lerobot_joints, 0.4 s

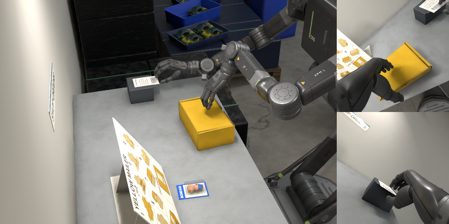R joints 23 38 -35 71 -97 -22 144, 635 -344 81, 83 1 -56, 56 1 83, 26, tips 15 26 125, 21 67 126, 4 67 125, -13 68 122, -28 71 109. L joints 67 13 -77 98 42 -96 80, 450 -23 138, -18 -1 -98, -98 -7 18, 85, tips 15 3 125, 21 -96 125, 4 -97 125, -13 -97 122, -28 -96 106. Torso joints 350. Base. Camera 842 1338 1085, -11 -81 -58, -98 17 -5
{"right_j1.pos": 23.3, "right_j2.pos": 38.1, "right_j3.pos": -35.4, "right_j4.pos": 71.2, "right_j5.pos": -97.0, "right_j6.pos": -21.7, "right_j7.pos": 143.7, "right_grip.pos": 27, "right_thumb_x.pos": 15.1, "right_thumb_y.pos": 26.0, "right_thumb_z.pos": 124.7, "right_index_x.pos": 20.5, "right_index_y.pos": 67.1, "right_index_z.pos": 125.7, "right_middle_x.pos": 4.0, "right_middle_y.pos": 67.3, "right_middle_z.pos": 125.5, "right_ring_x.pos": -12.5, "right_ring_y.pos": 68.3, "right_ring_z.pos": 122.0, "right_little_x.pos": -27.6, "right_little_y.pos": 70.5, "right_little_z.pos": 108.8, "left_j1.pos": 67.2, "left_j2.pos": 13.4, "left_j3.pos": -77.2, "left_j4.pos": 98.0, "left_j5.pos": 41.7, "left_j6.pos": -96.0, "left_j7.pos": 80.5, "left_grip.pos": 88, "left_thumb_x.pos": 15.1, "left_thumb_y.pos": 3.1, "left_thumb_z.pos": 124.7, "left_index_x.pos": 20.9, "left_index_y.pos": -96.5, "left_index_z.pos": 125.1, "left_middle_x.pos": 4.3, "left_middle_y.pos": -96.7, "left_middle_z.pos": 125.2, "left_ring_x.pos": -12.5, "left_ring_y.pos": -97.2, "left_ring_z.pos": 121.8, "left_little_x.pos": -27.7, "left_little_y.pos": -96.5, "left_little_z.pos": 106.4, "t1.pos": 349.6, "forward.pos": 0.0, "left.pos": 0.0, "turn_left.pos": 0.0}

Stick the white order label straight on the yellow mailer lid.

{"right_j1.pos": 29.5, "right_j2.pos": 36.6, "right_j3.pos": -42.2, "right_j4.pos": 62.6, "right_j5.pos": -105.5, "right_j6.pos": -26.0, "right_j7.pos": 155.3, "right_grip.pos": 21, "right_thumb_x.pos": 15.2, "right_thumb_y.pos": 31.0, "right_thumb_z.pos": 123.9, "right_index_x.pos": 20.5, "right_index_y.pos": 63.1, "right_index_z.pos": 125.4, "right_middle_x.pos": 4.0, "right_middle_y.pos": 64.9, "right_middle_z.pos": 125.2, "right_ring_x.pos": -12.6, "right_ring_y.pos": 61.4, "right_ring_z.pos": 121.6, "right_little_x.pos": -27.7, "right_little_y.pos": 64.2, "right_little_z.pos": 108.8, "left_j1.pos": 67.2, "left_j2.pos": 13.4, "left_j3.pos": -77.2, "left_j4.pos": 98.1, "left_j5.pos": 41.7, "left_j6.pos": -96.1, "left_j7.pos": 80.5, "left_grip.pos": 88, "left_thumb_x.pos": 15.2, "left_thumb_y.pos": 3.0, "left_thumb_z.pos": 124.7, "left_index_x.pos": 21.0, "left_index_y.pos": -96.6, "left_index_z.pos": 125.1, "left_middle_x.pos": 4.4, "left_middle_y.pos": -96.3, "left_middle_z.pos": 125.3, "left_ring_x.pos": -12.6, "left_ring_y.pos": -97.4, "left_ring_z.pos": 121.7, "left_little_x.pos": -27.9, "left_little_y.pos": -97.9, "left_little_z.pos": 106.1, "t1.pos": 349.7, "forward.pos": 0.1, "left.pos": 0.0, "turn_left.pos": 0.0}
